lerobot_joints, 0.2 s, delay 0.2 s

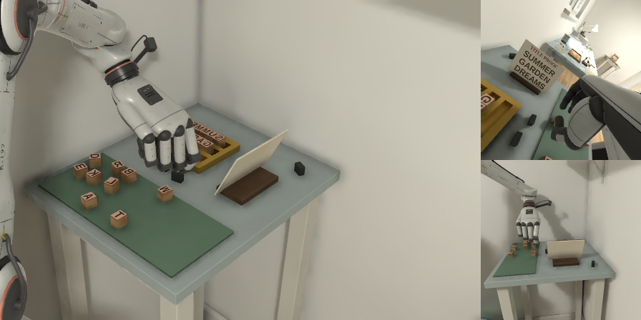R joints -22 21 100 -66 101 101, 557 46 65, 0 -7 -100, -15 -99 7, 8, tips 25 46 155, 25 87 157, 9 62 105, -14 57 93, -31 56 84. Torso joints 386. Camera -270 -539 769, 74 38 -55, 49 -87 6
{"j1.pos": -21.9, "j2.pos": 20.6, "j3.pos": 100.5, "j4.pos": -66.3, "j5.pos": 100.8, "j6.pos": 101.4, "grip.pos": 6, "thumb_x.pos": 24.6, "thumb_y.pos": 45.7, "thumb_z.pos": 154.5, "index_x.pos": 25.3, "index_y.pos": 87.3, "index_z.pos": 156.8, "middle_x.pos": 9.0, "middle_y.pos": 61.7, "middle_z.pos": 105.4, "ring_x.pos": -14.1, "ring_y.pos": 56.9, "ring_z.pos": 93.4, "little_x.pos": -30.7, "little_y.pos": 55.5, "little_z.pos": 84.2, "t1.pos": 386.0}

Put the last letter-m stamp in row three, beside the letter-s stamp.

{"j1.pos": -20.7, "j2.pos": 22.6, "j3.pos": 99.5, "j4.pos": -63.5, "j5.pos": 105.9, "j6.pos": 106.0, "grip.pos": 5, "thumb_x.pos": 24.7, "thumb_y.pos": 45.5, "thumb_z.pos": 155.1, "index_x.pos": 25.3, "index_y.pos": 87.2, "index_z.pos": 156.8, "middle_x.pos": 8.8, "middle_y.pos": 62.2, "middle_z.pos": 105.3, "ring_x.pos": -14.3, "ring_y.pos": 57.1, "ring_z.pos": 93.6, "little_x.pos": -30.1, "little_y.pos": 55.6, "little_z.pos": 84.6, "t1.pos": 386.0}
